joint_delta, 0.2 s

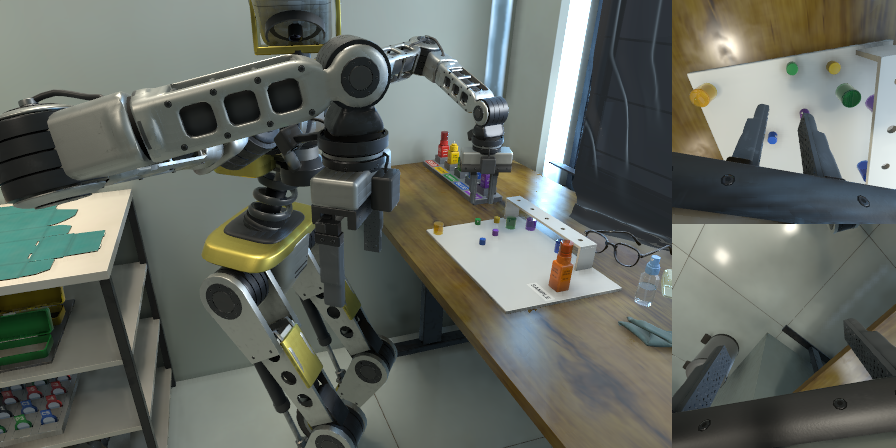R joints 33 101 -13 127 -70 100 -145, 282 -370 287, 0 0 -100, 0 100 0, 110. L joints 104 76 -122 122 82 -72 -28, 342 326 95, 0 1 -100, 96 26 0, 30. Torso joints 380. Base. Camera 451 -810 569, -36 82 -44, 92 38 -3

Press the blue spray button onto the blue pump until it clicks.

R501501499500500499500500 L454399520491492533665500 B500500500
